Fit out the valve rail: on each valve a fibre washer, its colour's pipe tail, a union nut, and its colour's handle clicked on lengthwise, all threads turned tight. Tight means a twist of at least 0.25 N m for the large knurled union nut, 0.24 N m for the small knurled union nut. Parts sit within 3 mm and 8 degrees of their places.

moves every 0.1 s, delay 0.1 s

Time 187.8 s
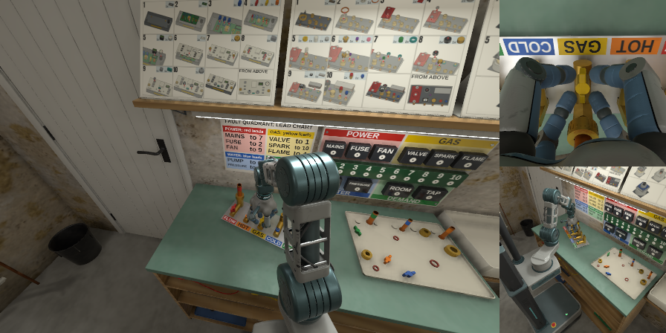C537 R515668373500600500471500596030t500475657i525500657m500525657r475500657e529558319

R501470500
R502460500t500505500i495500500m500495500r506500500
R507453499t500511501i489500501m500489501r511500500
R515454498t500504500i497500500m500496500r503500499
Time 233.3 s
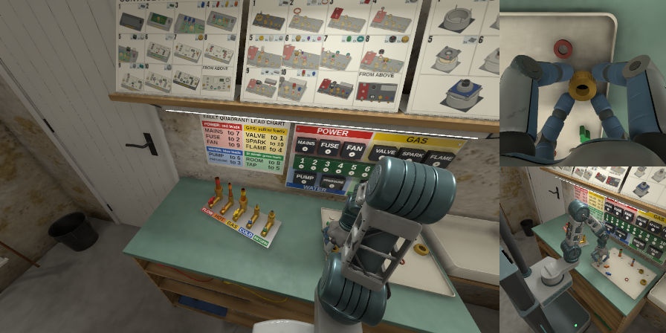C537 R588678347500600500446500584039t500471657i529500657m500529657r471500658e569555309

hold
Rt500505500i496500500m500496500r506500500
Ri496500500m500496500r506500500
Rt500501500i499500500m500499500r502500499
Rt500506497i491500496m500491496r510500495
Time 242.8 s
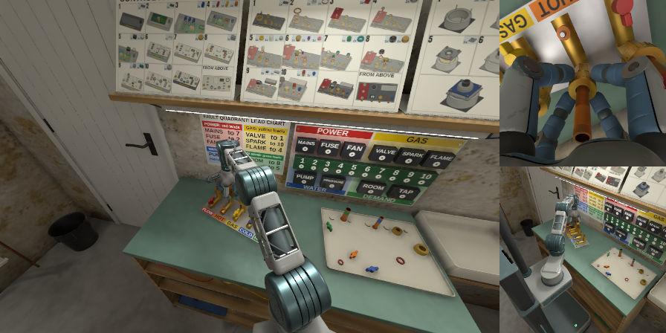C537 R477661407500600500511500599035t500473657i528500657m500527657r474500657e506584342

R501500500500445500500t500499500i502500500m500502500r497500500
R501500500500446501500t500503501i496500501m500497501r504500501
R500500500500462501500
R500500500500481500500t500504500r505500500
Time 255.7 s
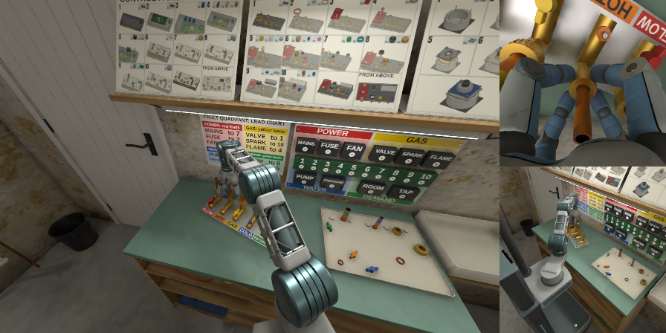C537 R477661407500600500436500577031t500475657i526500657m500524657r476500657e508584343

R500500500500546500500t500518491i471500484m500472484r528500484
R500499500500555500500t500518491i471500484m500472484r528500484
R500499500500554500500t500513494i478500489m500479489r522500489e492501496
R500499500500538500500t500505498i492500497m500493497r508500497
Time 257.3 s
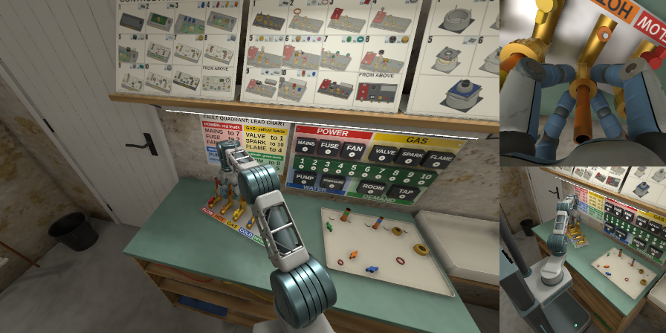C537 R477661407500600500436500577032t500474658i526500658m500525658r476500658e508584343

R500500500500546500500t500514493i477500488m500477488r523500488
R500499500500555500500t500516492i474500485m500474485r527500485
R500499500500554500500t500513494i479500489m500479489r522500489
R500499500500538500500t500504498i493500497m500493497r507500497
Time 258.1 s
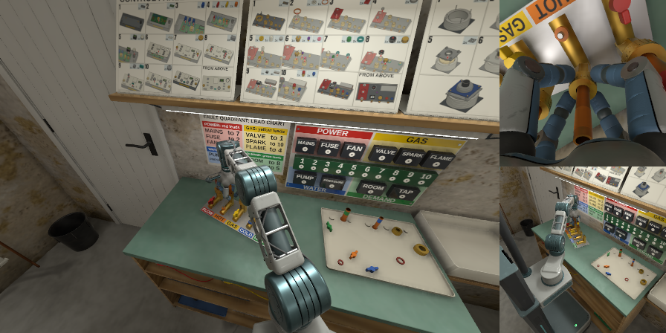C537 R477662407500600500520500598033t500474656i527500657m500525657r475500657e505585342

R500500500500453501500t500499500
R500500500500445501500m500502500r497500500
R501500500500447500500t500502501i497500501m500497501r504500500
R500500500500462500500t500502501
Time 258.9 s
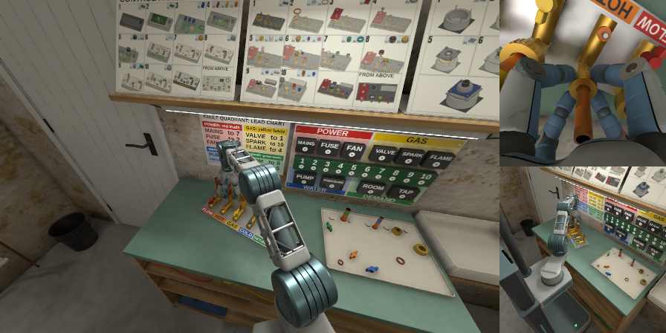C537 R477661407500600500436500577031t500475657i526500658m500525658r476500657e508584343

R500500500500546500500t500516491i473500484m500472484r527500484
R500500500500556500500i474500485m500474485r526500485
R500499500500554500500t500511495i481500490m500481490r519500490
R500499500500538500500t500503499i494500498m500494498r506500498
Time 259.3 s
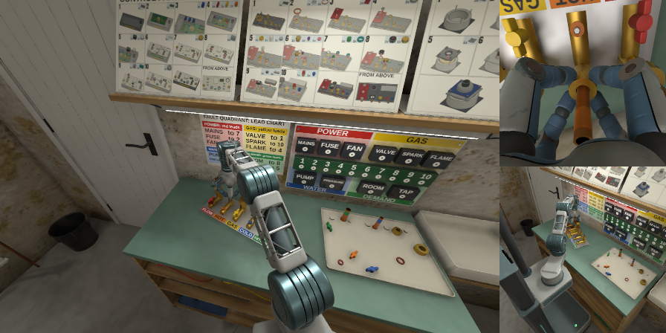C537 R477662407500600500496500600027t500477656i523500657m500522657r478500657e507584342

R500499500500519500500t500498500i502500500m500502500r499500500
R500499500500503500500t500497500i504500500m500504500r497500500
R500500500500491500500t500496500i505500500m500504500r496500500
R500500500500472500500m500503500
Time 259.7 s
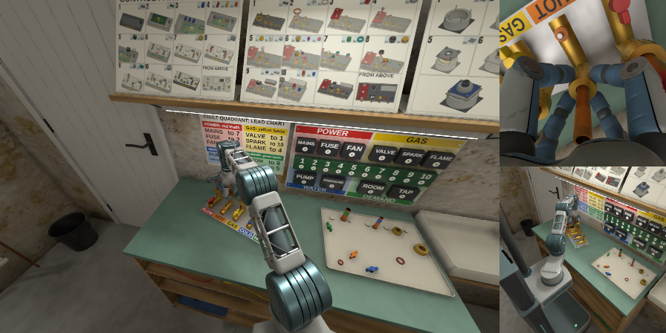C537 R477661407500600500519500598033t500474656i527500657m500525657r475500657e506584342

R500500500500454500500t500499500m500503500r497500500e501501500
R501500500500445500500t500499500m500503500r497500500
R500500500500446500500t500502501i496500500m500496500r504500500
R501500500500462500500m500496500r504500500
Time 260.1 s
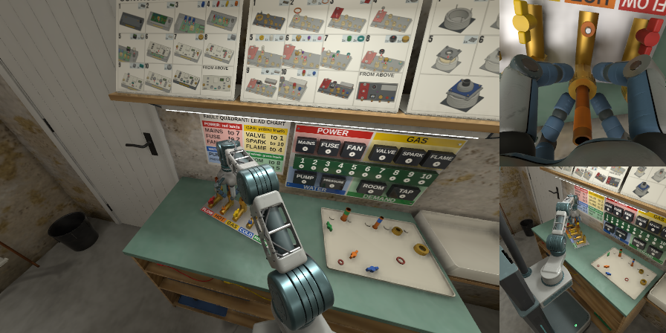C537 R477661407500600500455500589039t500471656i530500657m500529657r472500657e507584342

R500500500500481500500t500503501i496500500
R499500499500497500500t500504500i501500500m500497500r503500500
R500500500500509500500t500502499i496500499m500497499r503500499
R500500500500528500500t500507497i487500495m500488495r512500495
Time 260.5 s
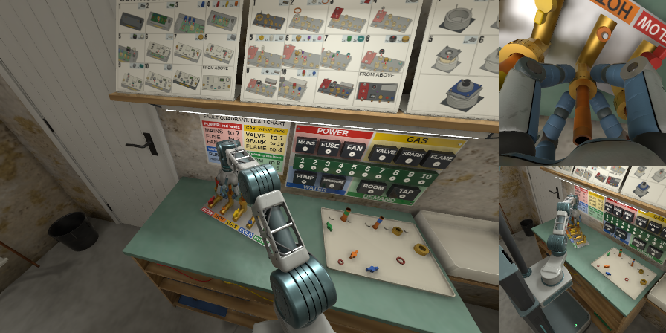C537 R477661407500600500436500576031t500475658i527500657m500525657r475500657e508584342

R500500500500546500500t500512494i479500490m500480490r520500490
R500499500500555500500t500514493i478500489m500478488r522500488
R500499500500553500500t500515492i476500487m500476487r524500487
R500499500500534500500t500517491i473500485m500474485r526500485
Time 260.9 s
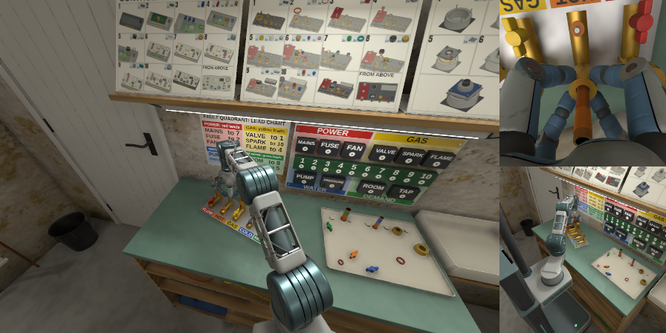C537 R477661407500600500495500600028t500476656i524500657m500523656r478500656e506584342

R500499500500513500500i472500484m500473484r528500484
hold
Rt500515493i476500487m500476487r524500486
R500498500500501500500t500509496i485500493m500485493r516500492
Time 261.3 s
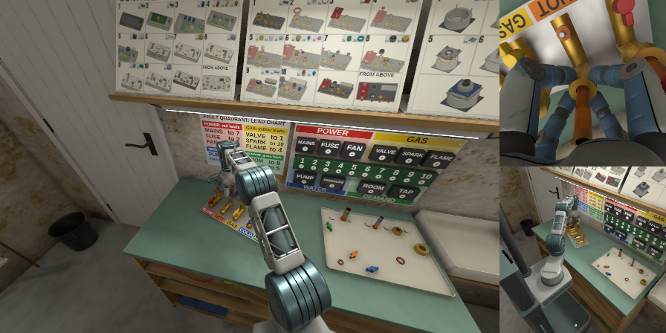C537 R477662407500600500516500599027t500476656i524500656m500522656r478500656e506584342

R500499500500504500500t500503499i495500498m500495498r505500498
R500499500500506500500t500499500i501500500m500501500r499500500
R500499500500501500500t500497500i503500500m500503500r497500500
R500499500500492500500
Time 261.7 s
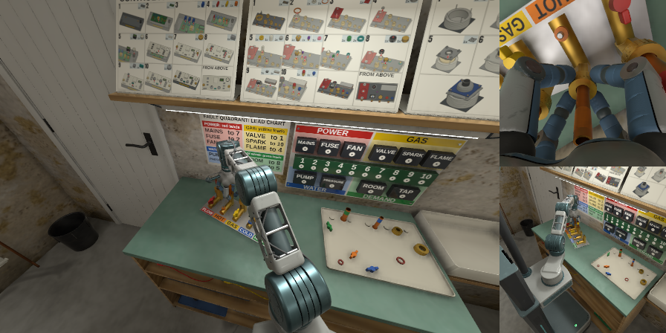C537 R477661407500600500521500598030t500475657i525500657m500524657r476500657e505584342

R500499500500472500500
R500500500500454500500m500501500
R500501500500445500500
R500500499500446500500t500502501i497500501m500497501r503500501
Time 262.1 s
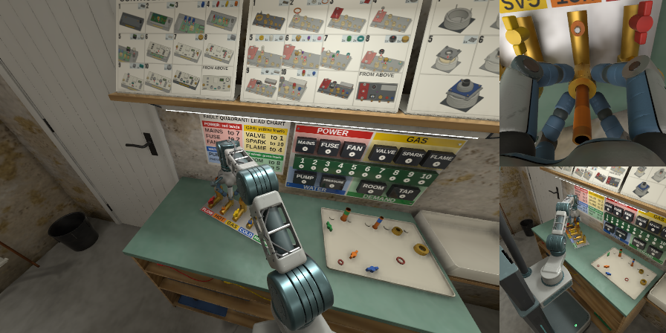C537 R477661407500600500474500597035t500473656i527500657m500526656r474500657e506584342

R500500499499462500500m500497501
R501500500499481500500t500503501i497500501m500497501
R500501500500497500500t500499500i499500500m500499500r501500500
R500500500500509500500t500507496i488500494m500488494r512500494
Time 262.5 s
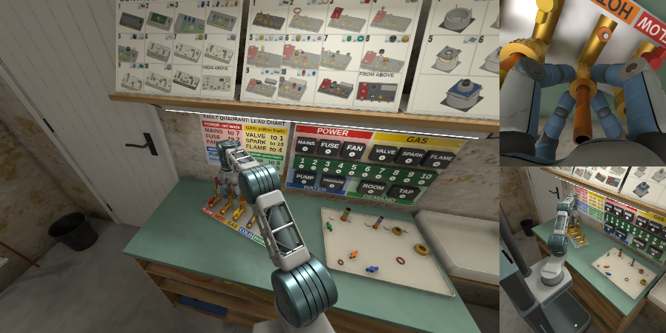C537 R477661407500600500433500575032t500474658i526500658m500525658r475500658e508584343

R500500500500529500500t500514493i476500488m500477488r523500488
R500500500500547500500t500519491i471500483m500471483r530500483
R500499500500555500500t500518491i471500483r529500483
R500499500500553500500t500513494i478500489m500478489r522500488
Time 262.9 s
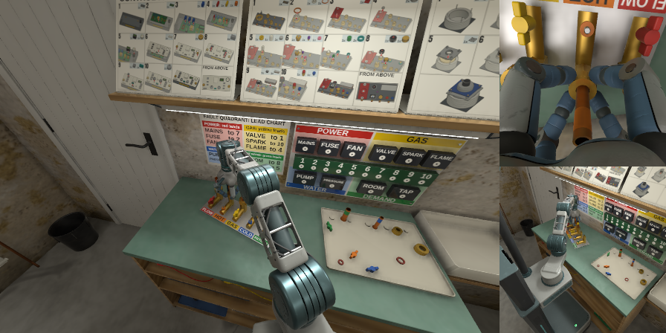C537 R477661407500600500476500597027t500476656i524500657m500522657r477500657e507584342

R500499500500538500500t500504498i493500497m500493497r508500497
R500499500501519500500t500498500i502500500m500501500r499500500
R500499500500503500500t500496500i504500500m500503500r497500500
R500499500500491500500m500503500r497500500
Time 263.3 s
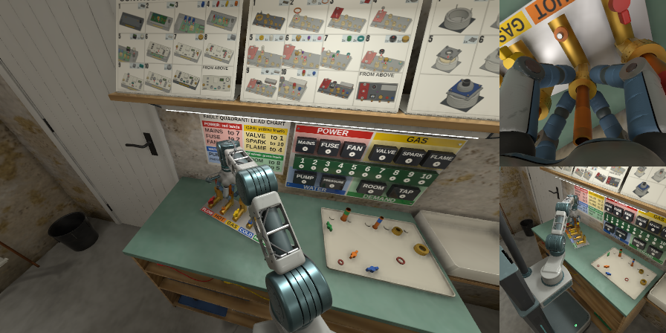C537 R477661407500600500522500598031t500474656i525500657m500524657r476500657e506584342

R500500500500472500500
R500500500500454500500t500501500
R501500500500445500500t500500501i502500500m500503500r497500500e502499501
R501500500500446500500t500501502i497500501m500496501r504500501
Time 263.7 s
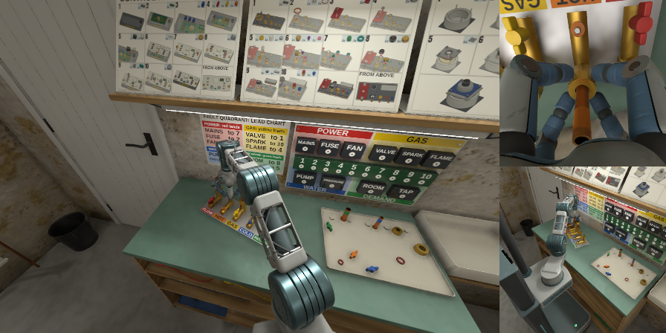C537 R477661407500600500474500597035t500473656i528500657m500526657r473500657e507584342

R499500499500462500500t500502501m500496501r505500500
R500500500500481500500t500504501r505500500
R501500500500497500500t500501499i499500499m500499499r502500499
R500500499500509500500t500505498i491500496m500491496r509500496
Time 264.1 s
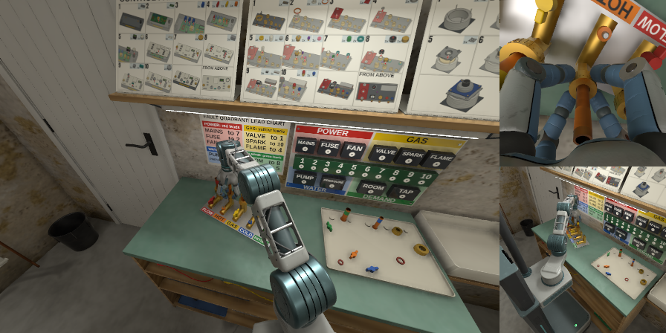C537 R477661407500600500433500575031t500474658i526500658m500524658r476500658e507584342

R500500500500529500500t500511494i482500491m500482490r518500490
R500500500500546500500t500511495i482500492m500481491r519500491
R500499500500555500500t500513494i479500490m500479489r522500489
R500499500500554500500t500510495i483500492m500482491r518500491
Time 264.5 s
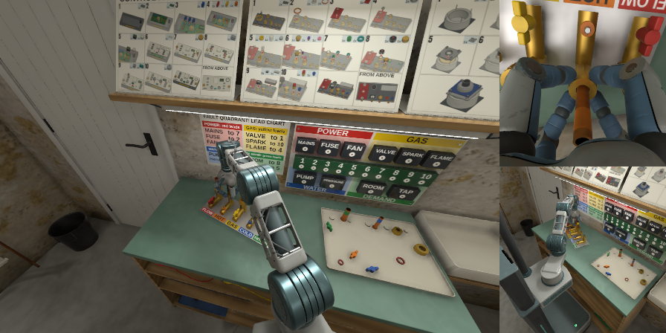C537 R477662407500600500466500594028t500476656i524500657m500523657r478500657e507584342

R500499500500538500500t500503499i494500498m500494498r506500498
R500499500500519500500t500499500i502500500m500501500r499500500
R500499500500503500500t500497500i504500500m500503500r497500500
R500499500500491500500t500496500i504500500m500504500r496500500
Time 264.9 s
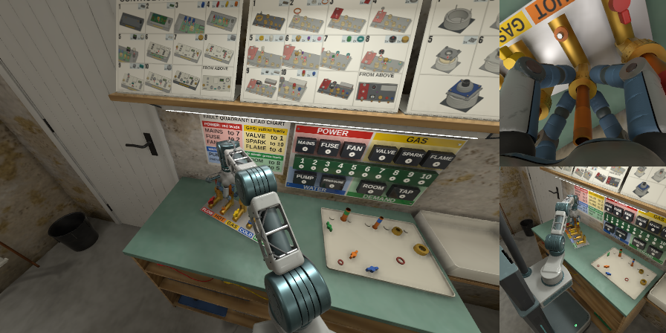C537 R477662407500600500522500598031t500475657i525500657m500524657r476500657e505584342

R500500500500472500500
R500500500500454500500t500499500i501500500
R501500500500445500500t500499500i501500500m500503500r497500500
R500500500500446500500t500503501i496500500m500496500r505500500
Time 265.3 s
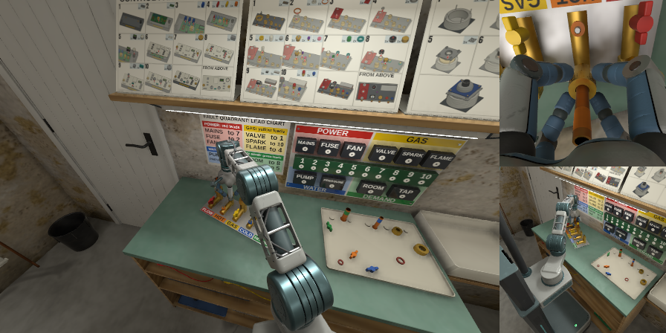C537 R477661407500600500474500597037t500471657i528500657m500527657r473500657e506584342

R500500500500462500500r505500500
R500500500500481500500
R501500500500497500500t500502500i501500500m500499500r501500500
R500500499499509500500t500507497i489500495m500489495r511500495
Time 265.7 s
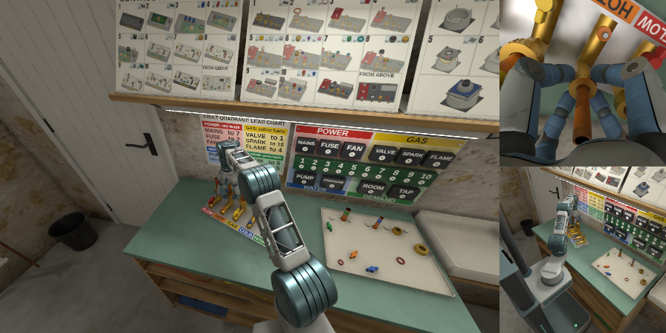C537 R477661407500600500434500575032t500474658i526500657m500524657r476500658e508584343

R500500500499529500500t500515493i477500489m500478488r523500488
R500500500500546500500t500516492i474500487m500474486r526500486
R500499500501555500500t500513494i479500490m500479489r522500489
R500499500500554500500t500511495i483500492m500483492r518500491
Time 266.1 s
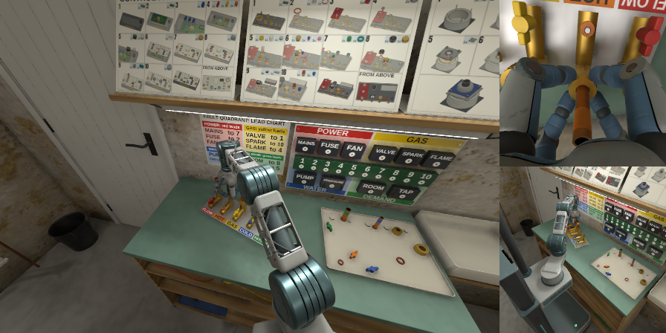C537 R477662407500600500476500597028t500476656i524500656m500523656r478500657e507585343

R500499500500538500500t500503499i494500498m500494498r506500498
R500499500500519500500t500499500i501500500m500501500r499500500
R500499500501503500500t500497500i503500500m500503500r497500500
R500500500500491500500t500496500i504500500m500504500r497500500
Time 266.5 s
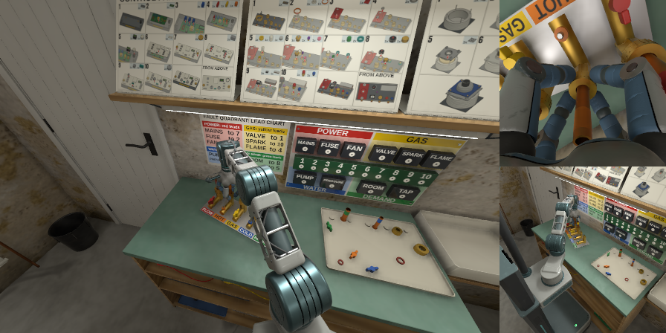C537 R477662407500600500522500598031t500474657i526500657m500524657r476500657e506585342

R500500500500472500500
R500500500500454500500t500499500i501500500m500502500
R500500500500445500500t500499500i501500500m500502500r497500500
R501500500500446500500t500503501i497500501m500496501r504500500e502500501
